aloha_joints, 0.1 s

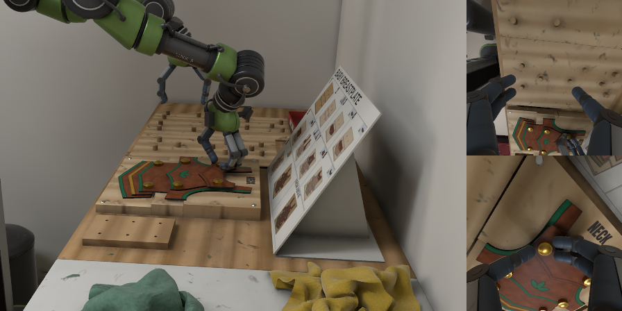R joints -9 22 47 33 -92 52, 512 -89 11, 1 1 -100, 66 -75 0, 24, tips 0 -21 129, 12 20 131, -12 20 131. L joints -10 -17 108 -4 -52 -173, 419 166 103, -1 -1 -100, 100 -8 -1, 89, tips 0 53 145, 12 -52 147, -12 -53 146. Torso joints 832. Base. Camera 465 -1261 453, 6 94 -33, 100 -5 4
[-0.180, -0.289, 1.889, -0.076, -0.912, -3.012, 0.70, 0.000, 0.053, 0.145, 0.012, -0.052, 0.147, -0.012, -0.053, 0.146, -0.160, 0.382, 0.826, 0.581, -1.613, 0.907, 0.19, 0.000, -0.021, 0.129, 0.012, 0.020, 0.131, -0.012, 0.020, 0.131, 0.832, 0.000, 0.000, 0.000]

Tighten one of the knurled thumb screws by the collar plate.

[-0.180, -0.289, 1.889, -0.076, -0.912, -3.012, 0.71, 0.000, 0.053, 0.145, 0.012, -0.053, 0.147, -0.012, -0.052, 0.147, -0.160, 0.381, 0.827, 0.581, -1.612, 0.907, 0.19, 0.000, -0.021, 0.129, 0.012, 0.020, 0.131, -0.012, 0.020, 0.131, 0.832, 0.000, 0.000, 0.000]
